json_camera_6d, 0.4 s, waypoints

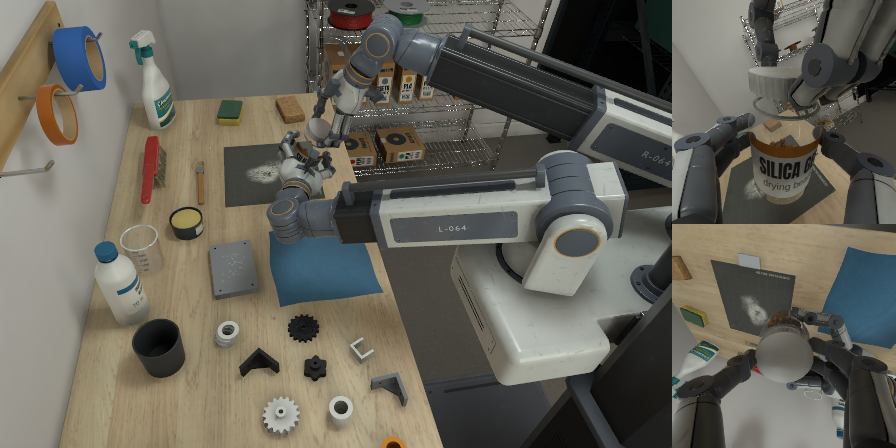R -30 -203 1025, -46 51 72, 30 86 -42, 52, tips 0 -35 145, 12 33 146, -12 34 146. L -58 -168 1067, 13 -66 74, 87 43 24, 63, tips 0 41 145, 12 -39 146, -12 -39 146. Camera 817, 4 -71 -70
{"right": {"position": [-0.030, -0.203, 1.025], "rotation": [0.836, -0.022, 0.549, 0.298, 0.858, -0.418], "gripper": 0.052, "thumb": [0.000, -0.035, 0.145], "index": [0.012, 0.033, 0.146], "middle": [-0.012, 0.034, 0.146]}, "left": {"position": [-0.058, -0.168, 1.067], "rotation": [0.471, -0.613, -0.634, 0.873, 0.427, 0.236], "gripper": 0.063, "thumb": [0.000, 0.041, 0.145], "index": [0.012, -0.039, 0.146], "middle": [-0.012, -0.039, 0.146]}}

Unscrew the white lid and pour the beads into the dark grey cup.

{"right": {"position": [-0.030, -0.202, 1.026], "rotation": [0.810, -0.094, 0.579, 0.362, 0.857, -0.368], "gripper": 0.037, "thumb": [0.000, -0.007, 0.136], "index": [0.012, 0.012, 0.141], "middle": [-0.012, 0.012, 0.141]}, "left": {"position": [-0.058, -0.169, 1.067], "rotation": [0.473, -0.612, -0.634, 0.872, 0.429, 0.237], "gripper": 0.048, "thumb": [0.000, 0.011, 0.138], "index": [0.012, -0.017, 0.143], "middle": [-0.012, -0.017, 0.143]}}
